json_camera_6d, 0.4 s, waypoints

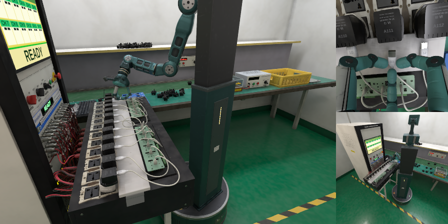R -301 -78 1117, -16 93 34, 32 -28 91, 15, tips 0 -17 137, 15 9 136, -11 7 135. Base. Camera 540, -2 -91 -41
{"arm": {"position": [-0.301, -0.078, 1.117], "rotation": [-0.933, -0.258, 0.251, 0.320, -0.277, 0.906], "gripper": 0.015, "thumb": [0.000, -0.017, 0.137], "index": [0.015, 0.009, 0.136], "middle": [-0.011, 0.007, 0.135]}, "base": [0.000, 0.000, 0.000]}

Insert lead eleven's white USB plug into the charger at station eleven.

{"arm": {"position": [-0.304, -0.078, 1.117], "rotation": [-0.935, -0.258, 0.245, 0.319, -0.303, 0.898], "gripper": 0.014, "thumb": [0.000, -0.016, 0.136], "index": [0.014, 0.009, 0.136], "middle": [-0.011, 0.006, 0.135]}, "base": [0.000, 0.000, 0.000]}
